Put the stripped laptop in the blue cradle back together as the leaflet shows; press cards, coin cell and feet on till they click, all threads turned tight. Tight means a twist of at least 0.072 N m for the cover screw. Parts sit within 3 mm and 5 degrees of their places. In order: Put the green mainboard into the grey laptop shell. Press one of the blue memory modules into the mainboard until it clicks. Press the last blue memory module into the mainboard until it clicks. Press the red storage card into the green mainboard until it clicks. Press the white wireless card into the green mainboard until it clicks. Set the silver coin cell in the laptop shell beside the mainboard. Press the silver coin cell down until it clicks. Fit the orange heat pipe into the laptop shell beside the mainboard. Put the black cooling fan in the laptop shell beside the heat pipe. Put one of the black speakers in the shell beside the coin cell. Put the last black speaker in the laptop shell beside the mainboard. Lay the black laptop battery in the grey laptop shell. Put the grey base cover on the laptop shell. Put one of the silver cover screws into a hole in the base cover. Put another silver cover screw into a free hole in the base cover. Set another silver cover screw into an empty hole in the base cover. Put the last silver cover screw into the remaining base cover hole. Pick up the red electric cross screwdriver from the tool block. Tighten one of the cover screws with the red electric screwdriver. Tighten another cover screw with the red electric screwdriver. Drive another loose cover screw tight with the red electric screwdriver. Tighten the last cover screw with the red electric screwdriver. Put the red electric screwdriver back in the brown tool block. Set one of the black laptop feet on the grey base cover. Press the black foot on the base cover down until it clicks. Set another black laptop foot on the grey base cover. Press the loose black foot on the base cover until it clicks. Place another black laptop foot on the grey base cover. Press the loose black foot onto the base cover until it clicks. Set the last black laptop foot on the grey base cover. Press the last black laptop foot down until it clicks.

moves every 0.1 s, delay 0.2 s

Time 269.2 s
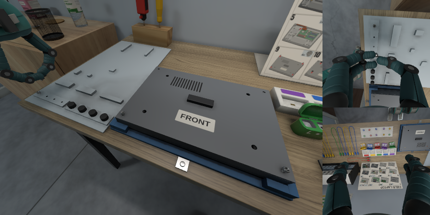C549 R617438264500600501407499537126t500425646i512574647m488574647e619415197 L431540313498600497537503593000t500509630i512491632m488495630e375449288 E522549

L563500498
L562500498
L562500498
L563500499e556524531
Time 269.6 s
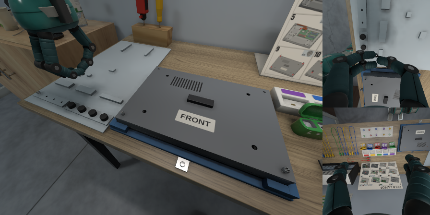C549 R617438264500600501407500537126t500425646i512574647m488574647e619415197 L459539313498600497537504593000t500509630i512491632m488495630e391466305 E522549

L563500499
L563500498
L563500498
L562500498
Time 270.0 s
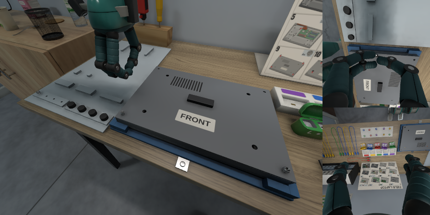C549 R617438264500600501407500537126t500425646i512574647m488574647e619415197 L486539312498600497537504593000t500509630i512491632m488495630e417475317 E522549

L562500498
L563500498
L563500498
L563500498
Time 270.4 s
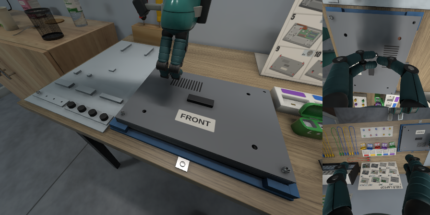C549 R617438264500600501407500537126t500425646i512574647m488574647e619415197 L514539312498600496537504593000t500509630i512491632m488495630e445479319 E522549

L563500498
L563500499
L562501499
L557503499
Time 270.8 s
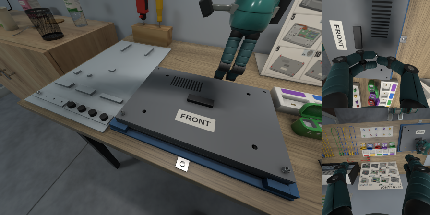C549 R617438264500600501407500537126t500425646i512574647m488574647e619415197 L542539311497600496537505593000t500509630i512491632m488495630e472478313 E522549

L550506499
L534510500
L517513501
L506510502
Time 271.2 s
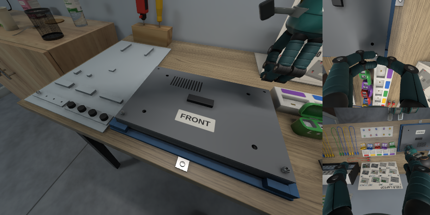C549 R617438264500600501407500537126t500425646i512574647m488574647e619415197 L563540310497600496537505593000t500509630i512491632m488495630e491476302 E522549

hold
hold
hold
hold
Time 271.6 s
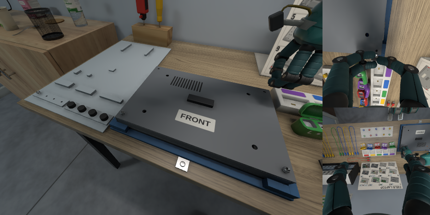C549 R617438264500600501407499537126t500425646i512574647m488574647e620415197 L567544310498600496537504593000t500509630i512491632m488495630e497477296 E522549

hold
hold
L501507500
L501513499
L501512499501500499500
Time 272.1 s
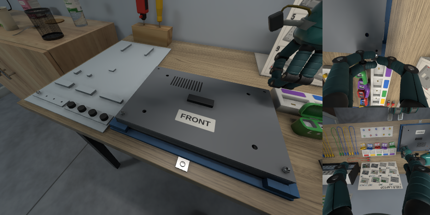C549 R617438264500600501407499537126t500425646i512574647m488574647e619415197 L568545311498600496537504593000t500509630i512491632m488495630e497477296 E522549

L500508500
L500505500
L500504500
hold
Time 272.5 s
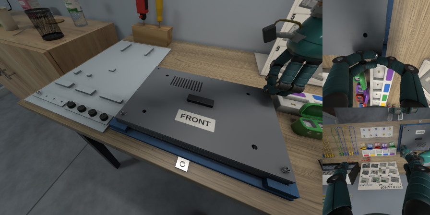C549 R617438264500600501407499537126t500425646i512574647m488574647e620415197 L568549310499600497537503593000t500509630i512491632m488495630e497479295 E522549

hold
hold
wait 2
L500502501t500498499i500505497
L500503501500500501500
